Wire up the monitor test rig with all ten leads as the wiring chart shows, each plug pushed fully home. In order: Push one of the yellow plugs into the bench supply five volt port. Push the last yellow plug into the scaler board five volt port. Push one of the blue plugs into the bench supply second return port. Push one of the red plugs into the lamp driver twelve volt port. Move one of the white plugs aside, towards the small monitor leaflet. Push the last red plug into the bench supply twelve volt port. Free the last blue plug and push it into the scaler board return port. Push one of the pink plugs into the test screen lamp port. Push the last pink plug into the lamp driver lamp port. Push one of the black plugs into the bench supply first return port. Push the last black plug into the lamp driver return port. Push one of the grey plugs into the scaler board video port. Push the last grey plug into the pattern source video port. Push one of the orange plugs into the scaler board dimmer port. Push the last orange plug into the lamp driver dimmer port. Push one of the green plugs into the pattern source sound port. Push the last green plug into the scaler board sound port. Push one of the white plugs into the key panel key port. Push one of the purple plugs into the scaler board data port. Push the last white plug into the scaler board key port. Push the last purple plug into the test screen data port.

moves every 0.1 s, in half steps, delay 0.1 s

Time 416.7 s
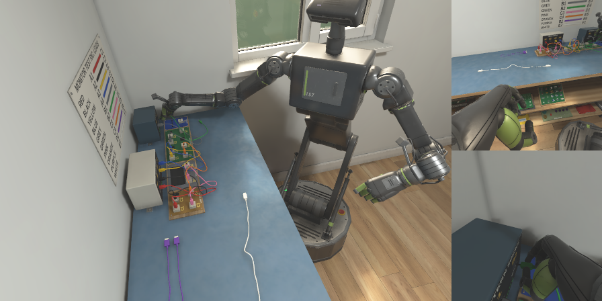C540 R390707574450586492484500599001t516535606i518556609m507545562r490544555l477542551e493681568 L605691412481586547593500537015t517474607i517432608m507456574r490460566l479461560e677688446

R501498498t503515492i503485490
R506498499t503516491
R509498501t503515492
R510498503t502511495i502489493m500500499
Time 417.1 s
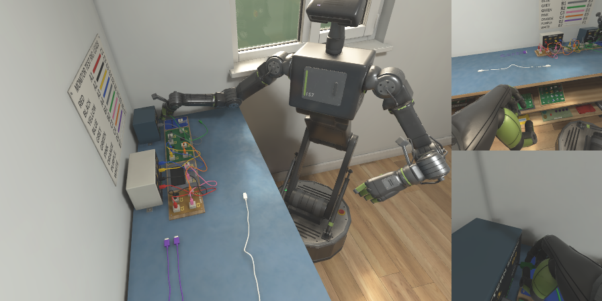C540 R391707574450586492484500599001t517535606i519556609m507545563r490544555l477542551e494681569 L605691412481586547593500537015t517474607i517432608m507456574r490460566l479461560e677688446

R509498501t502508497i501492495
hold
R503496500
hold
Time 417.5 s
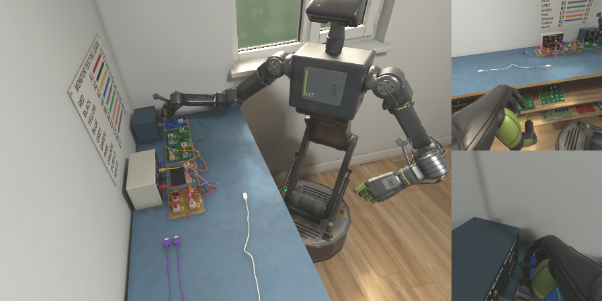C540 R392707574450586492484500599000t517535607i521556609m507545562r490544555l477542551e495682569 L605691412481586547593500537015t517474607i517432608m507456574r490460566l479461560e677688446

hold
hold
hold
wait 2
R504498498499502509500
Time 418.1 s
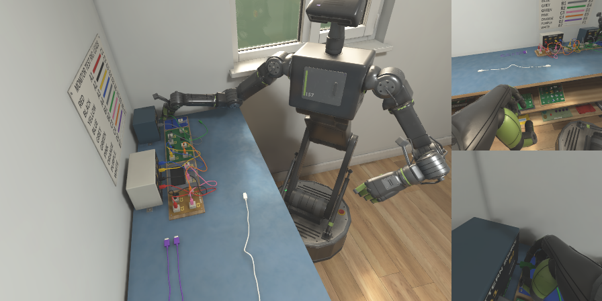C540 R392707574450586492484500599000t517535607i520556609m507545562r490544555l477542551e495682569 L604691412481586547593500537015t517474607i517432608m507456574r490460566l479461560e677688446

R506498495496502517500
R508498496494502518500
R507496497496502517500
R504498498497502510500
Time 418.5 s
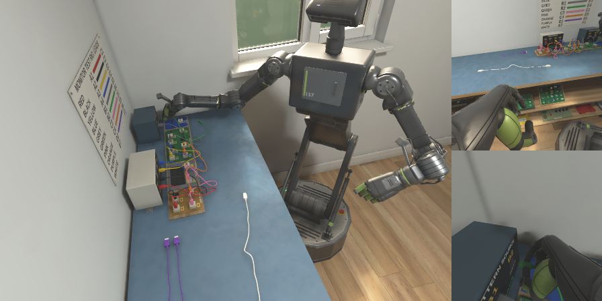C540 R392707573441580490485501599001t517535607i520556609m507545562r490544555l477542551e498685570 L604691412481586547593500537015t517474607i517432608m507456574r490460566l479461560e677688446

hold
hold
hold
R500500500
R496500499
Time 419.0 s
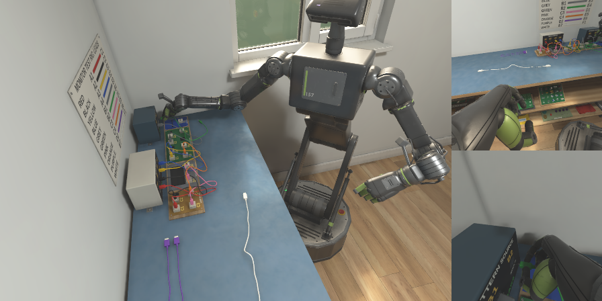C540 R392707573438578490486501599001t517535607i520556609m507545562r490544555l477542551e500686570 L604691412481586547593500537015t517474607i517432608m507456574r490460566l479461560e677688446

R494498498
R494496498
hold
hold
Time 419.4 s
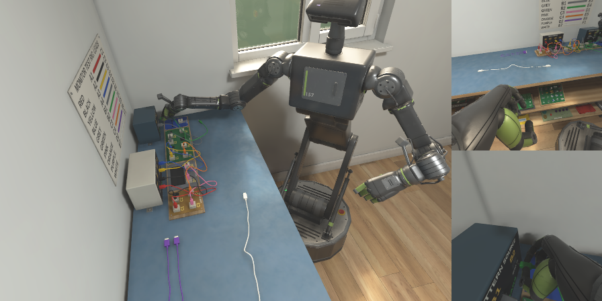C540 R391707573438578490486501599001t517535607i520556609m507545562r490544555l477542551e498685569 L604691412481586547593500537015t517474607i517432608m507456574r490460566l479461560e677688446

hold
R496496495501502498500t501511494i501489493m500500501r500499501l501499500
R491496491502506497500t501512493i501488492
R490494490502508497500t502513493i502487492
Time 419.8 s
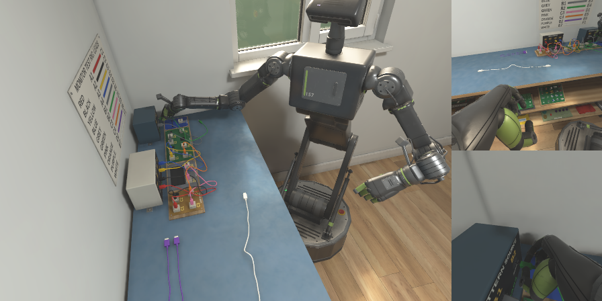C540 R390707572439579491487501599001t517535607i520556609m507545562r490543556l478542551e498685568 L605691412481586547593500537015t517474607i517432608m507456574r490460566l479461560e677688446

R489494492501506498500t502516491i502484489
R486496492500506500500t503518490i503482488
R485496494499506502500t504520488i505480486
R484496491499504502500t504522486i505478484
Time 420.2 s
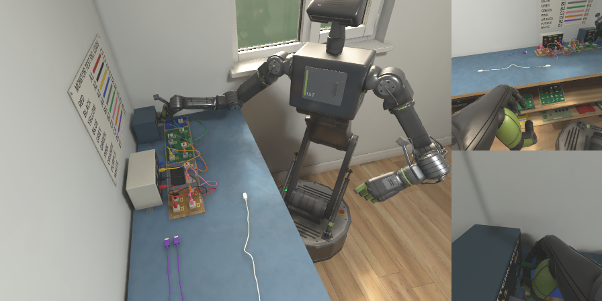C540 R389707572440580496493500600000t515535606i518557609m507545563r490543556l478541551e494683565 L605691412481586547593500537015t517474607i517432608m507456574r490460566l479461560e677688446

R486498492500502500500t506524484i506476481
hold
R490496493t506523485
hold
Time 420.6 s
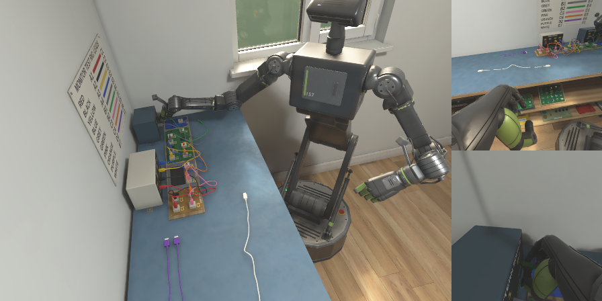C540 R388707572440580497495501600000t515536606i518557610m507545563r490543556l478541551e493682564 L605691412481586547593500537015t517474607i517432608m507456574r490460566l479461560e677688446

hold
R491498491499502504500
R490498490499504509500
R490496490500502503500
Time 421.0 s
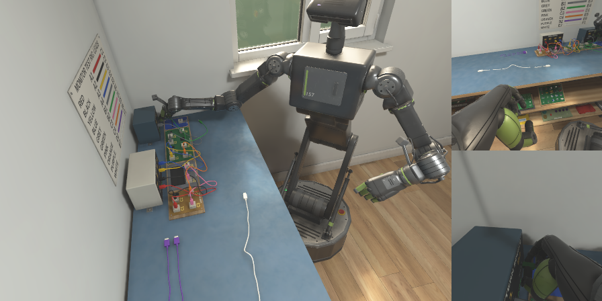C540 R388707572438579497497501600000t514537606i518557609m507545563r490543556l478541551e493682563 L605691412481586547593500537015t517474607i517432608m507456574r490460566l479461560e677688446

R490494490502500494500
R490492490502500487500
R491490489503498485500
R491492489501498496500
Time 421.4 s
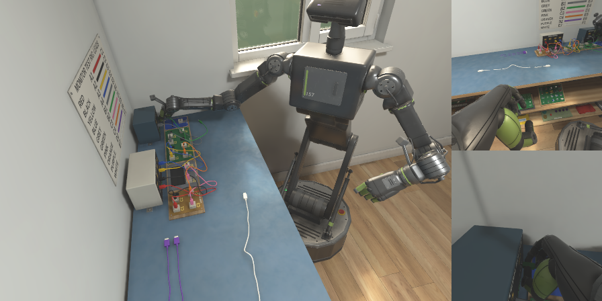C540 R388707572444583499498500600000t514537606i518557610m507545563r490543556l478541551e490680561 L605691412481586547593500537015t517474607i517432608m507456574r490460566l479461560e677688446

R491494491498498506500
hold
hold
hold
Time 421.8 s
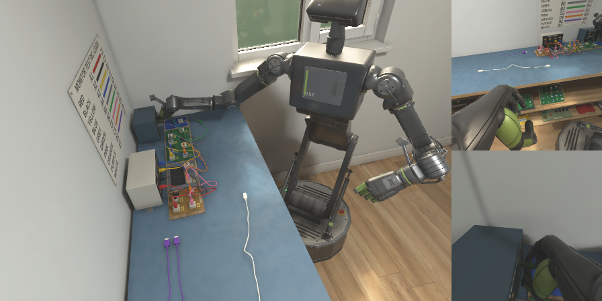C540 R388707572443582499498500600000t514537606i518557610m507545563r490543556l478541551e491680562 L605691412481586547593500537015t517474607i517432608m507456574r490460566l479461560e677688446

R490492486502502497500
R490490483502506494500
R490490483500504500500
R490494486499500509500
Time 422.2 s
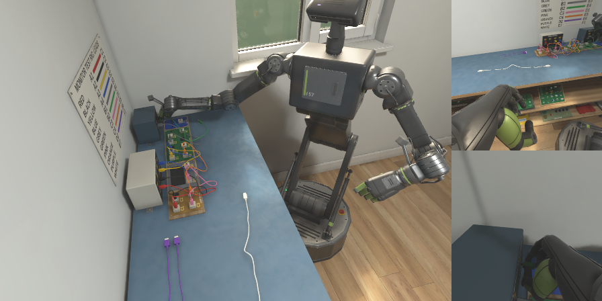C540 R388707572445584501502500600000t514537606i518558610m507545563r490543556l478541551e489679560 L605691412481586547593500537015t517474607i517432608m507456574r490460566l479461560e677688446

R491498489496498519500e512512511
R491500491495498524500
R490496490499498509500
R489494487503498492500
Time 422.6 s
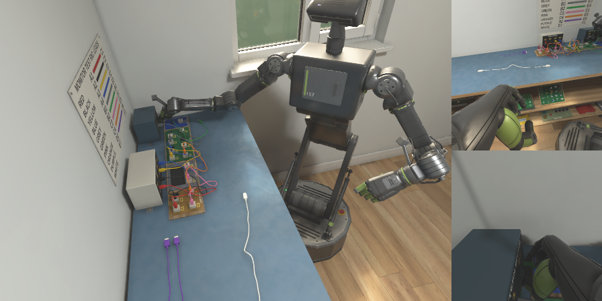C540 R387707572436577500502502600000t514538606i518558610m507545563r490543556l478541551e492682562 L605691412481586547593500537015t517474607i517432608m507456574r490460566l479461560e677688446

R489492487503498490500
hold
hold
hold
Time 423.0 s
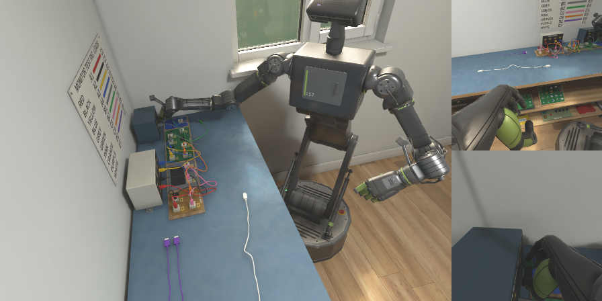C540 R387707572441581501502501600000t514538606i518558610m507545563r490543556l478541551e490680561 L605691412481586547593500537015t517474607i517432608m507456574r490460566l479461560e677688446

R490496490498498513500
R489498492495498521500
R487496491499498509500
R485492490503498490500
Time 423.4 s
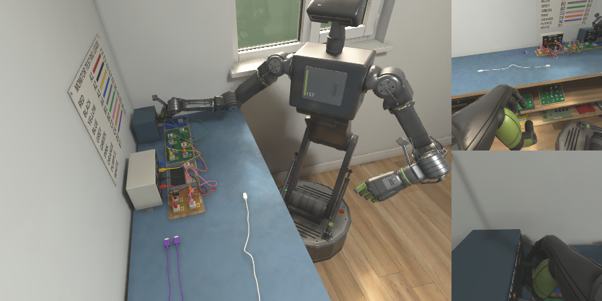C540 R387707572435576499502503600000t514538605i518558610m507545563r490543556l478541551e492682562 L605691412481586547593500537015t517474607i517432608m507456574r490460566l479461560e677688446

R488486486505498479500
R489486485504498481500
R490488486502498494500
R492492487500498507500
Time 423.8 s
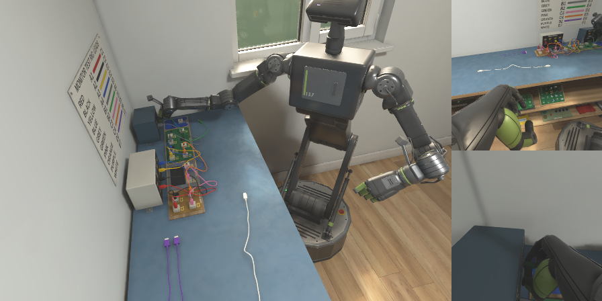C540 R387707572445584502503500600000t514538605i518559611m507545563r490543556l478541551e488678560 L604691412481587547593500537015t517474607i517432608m507456574r490460566l479461560e677688446

R493492490
hold
hold
R491492489498494506500
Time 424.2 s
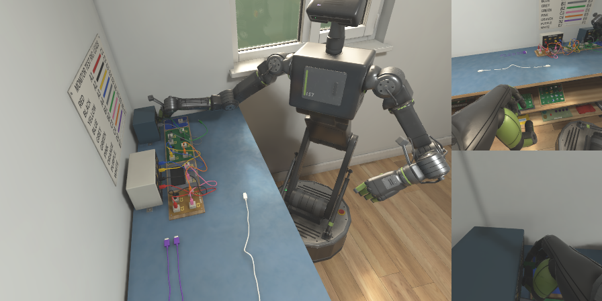C540 R387707572443582502503500600000t514538605i518559611m507545563r490543556l478541551e489679560 L605691412481586547593500537015t517474607i517432608m507456574r490460566l479461560e677688446

R491494491497492510500
R493494493497492510500
R493494493500492507500
hold
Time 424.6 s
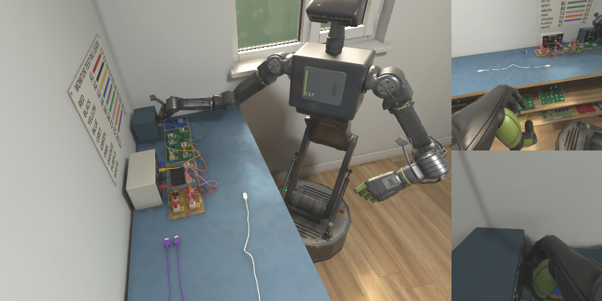C540 R386707572438579498499501600000t514538606i518558611m507545563r490543556l478541551e491681562 L605691412481586547593500537015t517474607i517432608m507456574r490460566l479461560e677688446

R494494491500496503500
hold
hold
R491494491498498503500
R491496491
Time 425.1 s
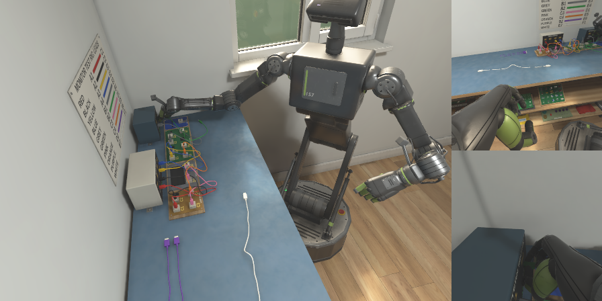C540 R386707572438578498497501600000t514538606i518558611m507545563r490543556l478541551e491681563 L605691412481586547593500537015t517474607i517432608m507456574r490460566l479461560e677688446

R491496491499498504500
R491496491500496503500
R495498494500492503500
R500498497499488502500
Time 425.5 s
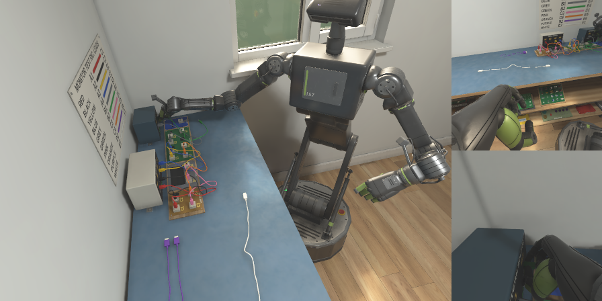C540 R386707572437577496496501600000t514538606i518558611m507545563r490543556l478541551e492682563 L605691412481586547593500537015t517474607i517432608m507456574r490460566l479461560e677688446

R504498498500484500500
R508498499500486500500
R507498497500490500500
R507498497
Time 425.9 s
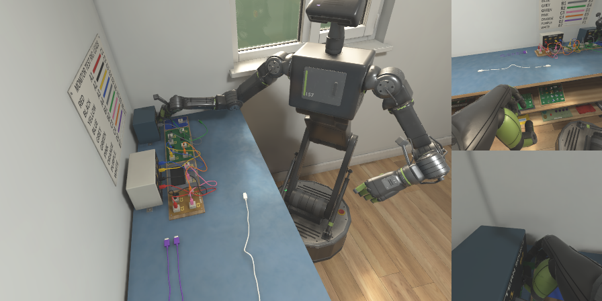C540 R386707571437577490487502599000t516537606i518558611m507545563r490543556l478541551e495683567 L604691412481586547593500538015t517474607i517432608m507456574r490460566l479461560e677688446

hold
hold
R502498497t504520486i505476482m500500501l500500501
Rt503510493i503487489m500499505r500499502l501499503
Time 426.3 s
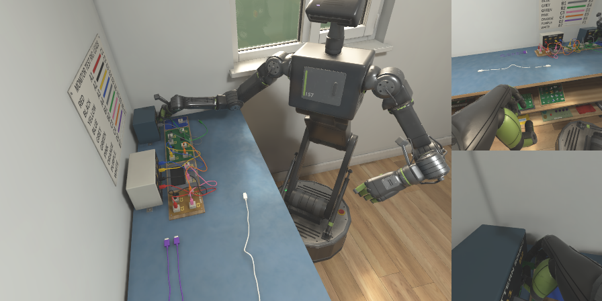C540 R387707571437577490486502599000t516537606i518558611m507545563r490543556l478541551e495684567 L604691412481586547593500537015t517474607i517432608m507456574r490460566l479461560e677688446

R502496497t501498500i500500496m500499509r500498507l501498507
Rt501493500i499505497m500501507r500498508l500499504
Rt501492501i500506498m500501504r500499506l500499502
R506492499i499505499m500500502r499500505l500500502
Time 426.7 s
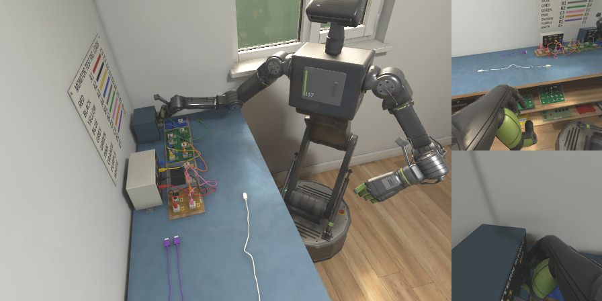C540 R387707571437577490486502599005t517533606i518562608m507544571r490540563l478540556e495683567 L604691412481586547593500537015t517474607i517432608m507456574r490460566l479461560e677688446

R509490501t500498500i500502500
R512486504i500500501m500500502e505500513
R517476504t500501500m500500502r501500500l500500501
R520468507i500499500r500500499
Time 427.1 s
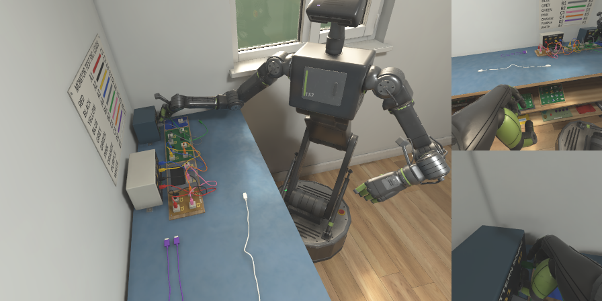C540 R388705571437577490485502599010t518530606i518565608m507544573r490540567l478540558e496684569 L604691412481586547593500537015t517474607i517432608m507456574r490460566l479461560e677688446

R517478504r500500499
Rl501500501
hold
R500498500
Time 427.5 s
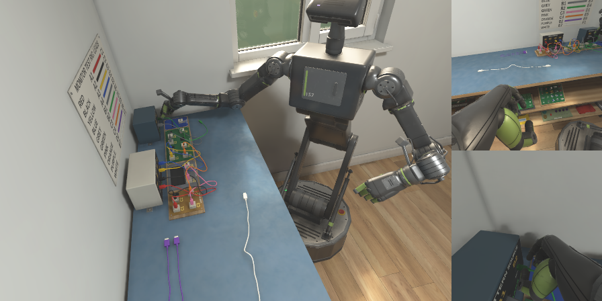C540 R391701572437577489485502599009t518530607i518564608m507544574r490540566l478539559e498684570 L605691412481586547593500537015t517474607i517432608m507456574r490460566l479461560e677688446

hold
hold
R525488506
R552478513
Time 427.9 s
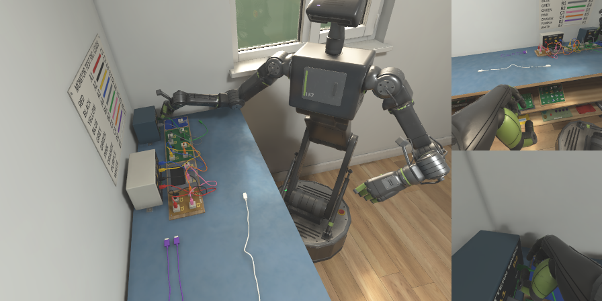C540 R391701572437577490485502599009t518531606i518564608m507544574r490540566l479539560e497684570 L604691412481586547593500537015t517474607i517432608m507456574r490460566l479461560e677688446

R581468518502496497500
R599460523504488491500e563518552
R610458521506478485500e568510560
R614460512509472480500e567506557
